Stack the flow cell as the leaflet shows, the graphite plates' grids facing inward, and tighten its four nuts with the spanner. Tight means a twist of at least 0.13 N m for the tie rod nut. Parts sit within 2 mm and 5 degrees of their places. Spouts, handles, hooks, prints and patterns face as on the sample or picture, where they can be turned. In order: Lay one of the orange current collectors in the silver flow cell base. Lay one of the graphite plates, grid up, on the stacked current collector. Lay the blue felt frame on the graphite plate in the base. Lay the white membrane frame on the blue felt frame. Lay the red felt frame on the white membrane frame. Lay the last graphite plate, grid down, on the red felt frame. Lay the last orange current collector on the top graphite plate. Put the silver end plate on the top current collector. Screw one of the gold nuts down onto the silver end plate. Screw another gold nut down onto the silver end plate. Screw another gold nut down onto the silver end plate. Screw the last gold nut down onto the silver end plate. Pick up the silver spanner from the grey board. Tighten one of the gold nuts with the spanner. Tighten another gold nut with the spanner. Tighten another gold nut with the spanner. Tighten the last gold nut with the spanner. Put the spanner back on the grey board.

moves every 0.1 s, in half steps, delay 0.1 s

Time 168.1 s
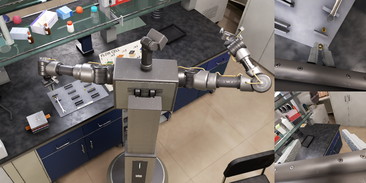C549 R660768609525529592594518469110e674765495 L348912601499600500430499429011e369807559

L484474389500472498500
L486474391500472500500
L484472391500470500500
L484472391500470500500
Re500500502 L484474389500470498500e497446425
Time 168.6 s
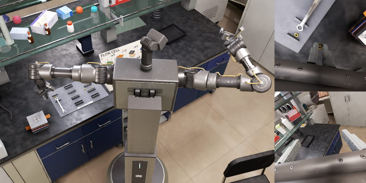C549 R660768609525529592594518469110e674765495 L344906575499600500449500414011e363794537

L484474391500472498500
L485476397500472498500
L487482407500472500500
L491500436500476500500
L496516468500482500500
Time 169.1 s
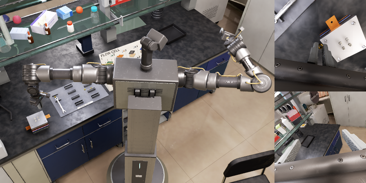C549 R660768609525529593594518469110e675765496 L341901550500600500471500404011e363781521

L498518492
L498510498
hold
hold
hold
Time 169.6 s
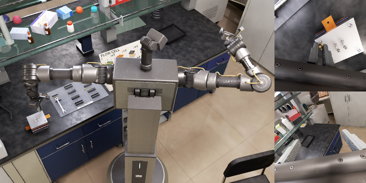C549 R660768610525529592594518469110e675765495 L340903548500600500476500403011e363782520

hold
L500506500500490500500
L500512502500480500500
L500516500500474500500
L498516500500476500500
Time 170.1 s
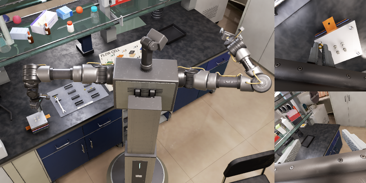C549 R660768609525529592594518469110e675765496 L340905548500600500484500401011e363782521

L498514500500484500500
L500512500
L502512500
L500512500500508500500
L500508500500546500500
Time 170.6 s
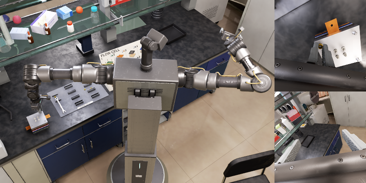C549 R660768609525529592594518469110e675765495 L340908548500600500493500400012e363785523

L500504500500590500500
L500504502500618500500
L500504502500626500500
L500504502500626500500
L500504502500628500500
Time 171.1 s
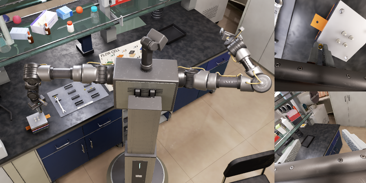C549 R661768609525529593594518469110e675765495 L340908548500600500425500434011e363784524

L502504502500626500500
L502504502500626500500
L502504502500628500500e499502504
L502504502500628500500
L504504501500628500500
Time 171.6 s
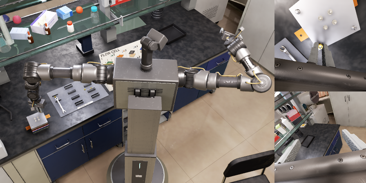C549 R661768609525529592594518469110e675765496 L340908548500600500405500532011e363784526

L504504501500628500500
L504504501500628500500
L504504501500628500500
L504504501500626500500
L504504499500628498500
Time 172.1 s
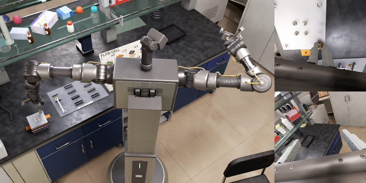C549 R660768609525529592594518469110e675765495 L340908548499600500480500598011e363783527

L504504499500628498500
L504504499500628500500e500504498
L504504499500626500500
L504504499500628500500
L504504497500626498500
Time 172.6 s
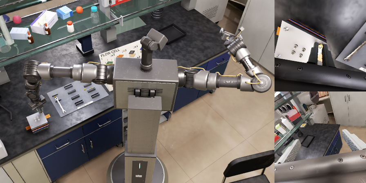C549 R660768609525529592594518469110e675765496 L340908548499600500576500566011e363783527

L504504497500626498500
L504504497498626500500
L502504498498628500500
L502504498500626498500
L502504498500626498500
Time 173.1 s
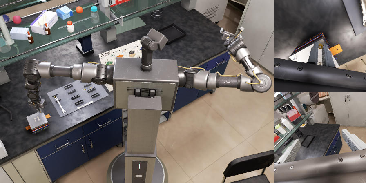C549 R661768609525529592594518469110e675765496 L340908548499600500595501468011e363782529

L502504498500628500500
L502504498498620500500
L502504498498582500500
hold
L502504498500508498500
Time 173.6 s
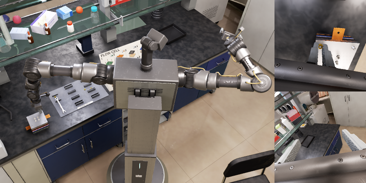C549 R661768609525529592594518469110e675765496 L340908548499600500536500407011e363782530

hold
hold
hold
L502504498500500500509
L502504498500490500500
L502504498498452500500
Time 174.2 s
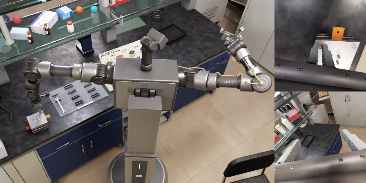C549 R661768609525529592594518469110e675765496 L340908548500600501535501406011e363782530

L500504500500410498500
L498500502500382500500
L500498500500374500500
L500498500500374500500e500502488
L502498498500374500500
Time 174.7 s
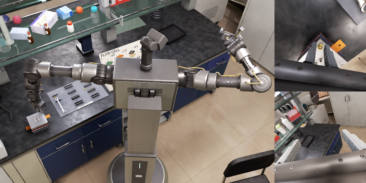C549 R660768609525529592594518469110e675765496 L340909548500600500592500461020e363783530

L500500502500376500500
L500500500500376500500
L500500500500374500500
L500498500500374500500
L500498500500374500500
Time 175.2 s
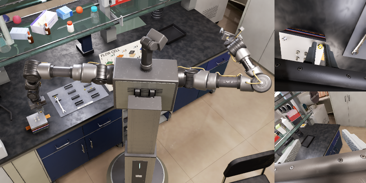C549 R660768609525529592594518469110e675765496 L340909548500600500580500560020e363783528

L500498500500376500500
L502500500500376500500
L500500500500376500500
L500500502500374500500
L500500500500374500500e500504488
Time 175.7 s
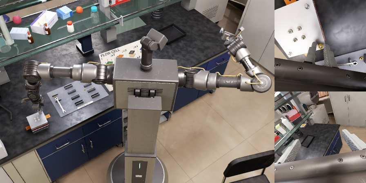C549 R660768609525529592594518469110e675765496 L340909548500600500488500599020e363783527

L500500500500374500500
L500498500500376500500
L500498500500376498500
L500500500500376498500
L500500500500374500500
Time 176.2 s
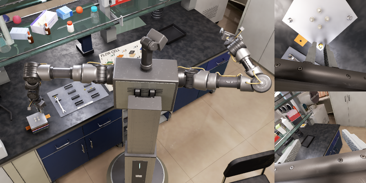C549 R660768609525529592594518469110e675765496 L340908548500600500408500539020e363784525

L500500502500374500500
L500498502500374500500
L502500500500378500497
L502500498500398500496
L500500500500426500500
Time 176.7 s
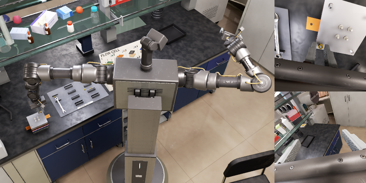C549 R660768609525529592594518469110e675765496 L340908548500600500419500441018e363784525

L500500500500460500497
L500500500500490500500
L502500500500542500497
L500500500500588500500
L502500502500616500500e500500498
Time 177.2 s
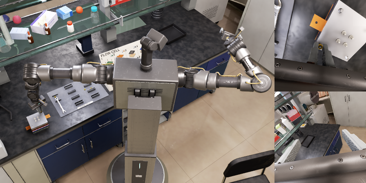C549 R660768609525529593594518469110e675765496 L340908548500600500424500435012e363784524

L502500502500622500500
L502500502500624500500
L502500502500624498500
L502500502500624498500
L502500502500624500500
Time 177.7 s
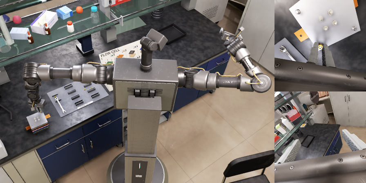C549 R660768609525529592594518469110e675765496 L340908547500600500405500531012e363784525

L502500502500624500500
L504500501500624500500
L504500501500624500500
L504500501500624500500
L504500501500624498500
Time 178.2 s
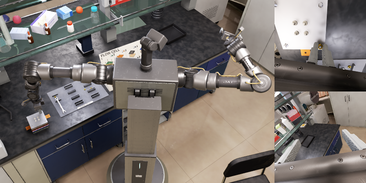C549 R660768609525529592594518469110e675765496 L340909548499600500478500597012e363783527

L504500501500624498500
L504500501500624498500
L504500499502622500500e500500498
L504500499502622500500
L504500499500624500500
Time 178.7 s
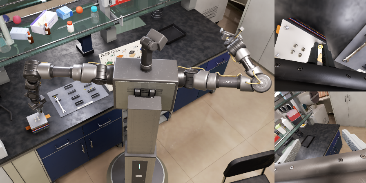C549 R660768609525529592594518469110e675765496 L340909548499600500572500569012e363783528

L504500499498624498500
L504500499498624498500
L504500499500624498500
L502500500500624500500
L502500500500624500500
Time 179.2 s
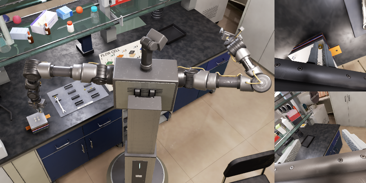C549 R660768609525529592594518469110e675765496 L340909548500600500596500473012e363782529

L502500500500622498500
L502500500500624498500
L502500500500616498500
L502500500500578500500
L502500500500536500500
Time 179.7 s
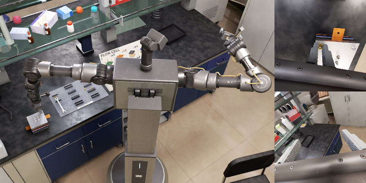C549 R660768609525529592594518469110e675765496 L340909548500600500530500405012e363782531

hold
hold
hold
L502500500500498500509
L502500500500490500500
L502500500500450498500
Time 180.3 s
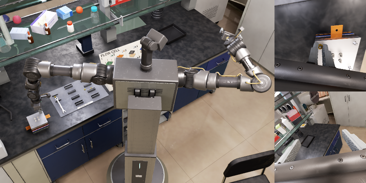C549 R660768609525529592594518469110e675765496 L340909548500600500523500403019e363782531

L498500500500408500500e500504488
L498500500500380500500
L500500500500376500500
L500500498500374500500
L500500500500376500500
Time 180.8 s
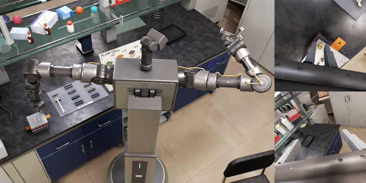C549 R660768609525529592594518469110e675765496 L340909548500600500586500450021e363783529

L500498500500376500500
L500498500500374500500
L500500500500374500500
L500500500500376500500
L500500500500376500500
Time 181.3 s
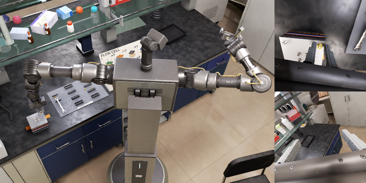C549 R660768609525529592594518469110e675765496 L340909548500600500587500549021e363783528

L500500502500374500500
L500500500500374500500
L500500500500376500500
L500500500500374500500
L500500500500374500500e500504488
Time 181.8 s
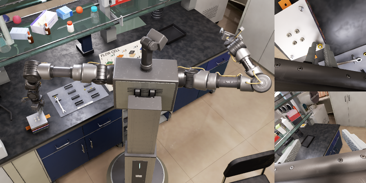C549 R660768609525529592594518469110e675765496 L340909548500600500501500600021e363783528

L500500500500376500500
L500500500500376500500
L500500498500374498500
L500500500500374498500
L500500502500376500500
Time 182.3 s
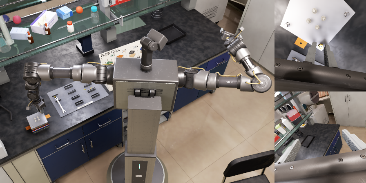C549 R660768609525529592594518469110e675765496 L340909548500600500414500550021e363784526

L500500500500374500500
L500500498500376500500
L500498500500378500497
L502500500500398500496
L500500500500424498500
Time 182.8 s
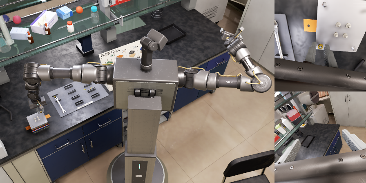C549 R660768609525529592594518469110e675765496 L340909548499600500412500452021e363784525

L500500500500456498500
L500500502500488500497
L500500500500540500500
L500500500500588500497
L500500502500614500500
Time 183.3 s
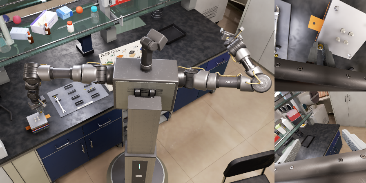C549 R660768609525529592594518469110e675765496 L340909548500600500417500444012e363784525

L502500502500620500500e499500496
L502500502500620500497
L502500502500620500500
L502500502500622500500
L502500502500622500500
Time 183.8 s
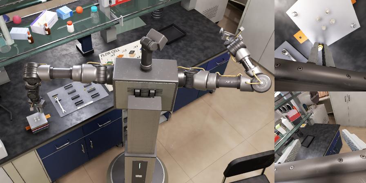C549 R660768609525529593594518469110e675765496 L340909548500600500408500539012e363784525

L502500502500620500500
L504500501500620498500
L504500501500620498500
L504500501502622498500
L504500501502622500500
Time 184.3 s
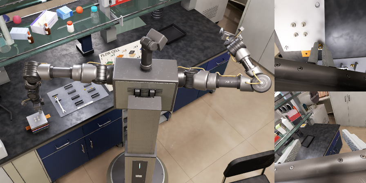C549 R660768609525529592594518469110e675765496 L340909548500600499484500599011e363784527

L504500501500620500500
L504500501500622500500
L504500499500622498500
L504500499500622498500
L504500499500620500500
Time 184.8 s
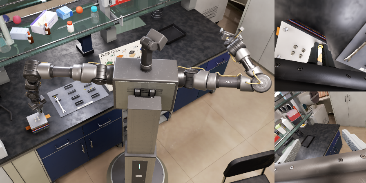C549 R660768609525529592594518469110e675765496 L340909548500600500575500566011e363783528

L504500499500620500500
L504500499500620498500e500502498
L504500499500620498500
L502500500500622498500
L502500500500622500500
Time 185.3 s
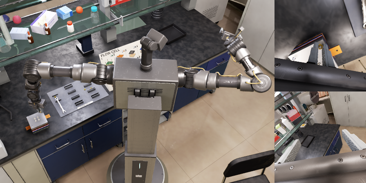C549 R660768609525529592594518469110e675765496 L340909548500600500596500472011e363783529

L502500500500622500500
L502500500500620500500
L502500500500612500500
L502500500500574500500
L502500500500536498500
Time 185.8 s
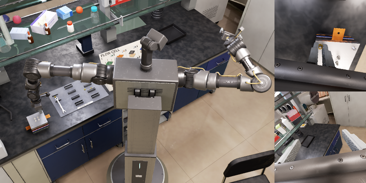C549 R660768609525529592594518469110e675765496 L340909548499600500531500405011e363782530

hold
hold
L502500500500498500500
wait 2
L502500500500498500509
L502500500500490500500
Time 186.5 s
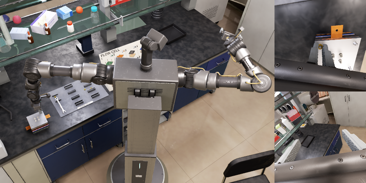C549 R660768609525529592594518469110e675765496 L340909548500600500523500403011e363782530

L502500500500452500500
L502500500500408500500
L500500500500380500500
L498500500500374500500
L498500500500374500500
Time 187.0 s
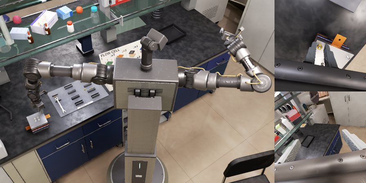C549 R660768609525529592594518469110e675765496 L341909548500600500574500433020e363783530

L500500500500374500500
L500500500500376500500e500502488
L500498500500376500500
L500498502500374500500
L500500498500374500500
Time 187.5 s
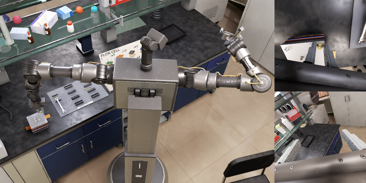C549 R660768609525529592594518469110e675765496 L340909548500600500595500531020e363783528

L500500500500376500500
L500500500500374500500
L500500500500374500500
L500500500500374500500
L500500500500376500500
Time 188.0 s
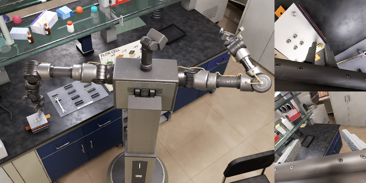C549 R660768609525529592594518469110e675765496 L340909548500600500521500598020e363783528

L500500500500374500500
L500500500500374500500
L500500500500374500500
L500500500500374498500e500504488
L500500498500376498500
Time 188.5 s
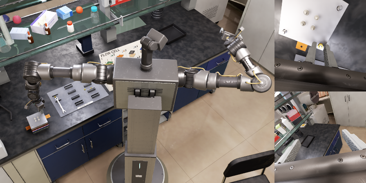C549 R660768609525529592594518469110e675765496 L340909548500600500426499567020e363784527

L500498500500376500500
L500498498498376500500
L500500500500374500500
L500500502500378500497
L500500502500400500500
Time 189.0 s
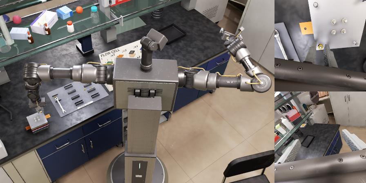C549 R660768609525529592594518469110e675765496 L340909548500600500405500469020e363785525

L500500500500426500500
L500500500500458500497
L500500500500490500500
L500500500500540500497
L502500500500586500500
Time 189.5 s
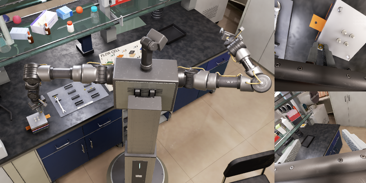C549 R660768609525529592594518469110e675765496 L340909548499600500425499433012e363785525

L502500502500614498497
L502500502500622498500
L502500502500622500500
L502500500500620500500
L502500500500620500500
